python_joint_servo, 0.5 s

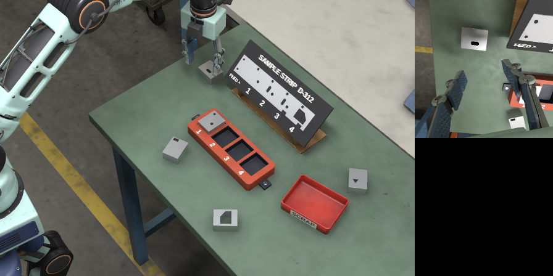R joints -13 53 0 63 1 65 -17, 647 139 107, -1 0 -100, 48 -87 -1, 68. Torso joints 394. Camera 20 -922 1411, 31 52 -80, 85 -52 -1
arm.servo_j([-0.223, 0.917, -0.008, 1.108, 0.014, 1.128, -0.294])
arm.gripper.move(0.068)
torso.move(0.394)

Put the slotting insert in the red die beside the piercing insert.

arm.servo_j([-0.278, 1.124, -0.076, 0.793, 0.081, 1.229, 0.080])
